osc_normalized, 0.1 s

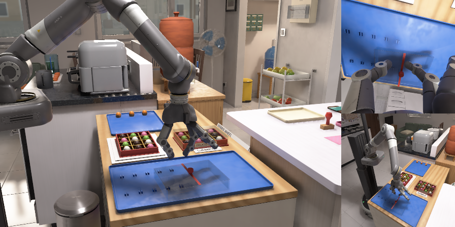R 511 -355 99, -1 0 -100, 99 -11 -1, 32, tips 0 -29 176, 30 125 157, 0 27 178, -30 125 157. Base. Camera -8 -1214 535, 47 83 -29, 87 -50 -1

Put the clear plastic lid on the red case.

[0.018, -0.115, -0.014, -0.002, -0.013, -0.024, 0.58, 0.000, 0.000, 0.000, 0.000, 0.000, 0.000, 0.000, 0.000, 0.000, 0.000, 0.000, 0.000, 0.000, 0.000, 0.000]
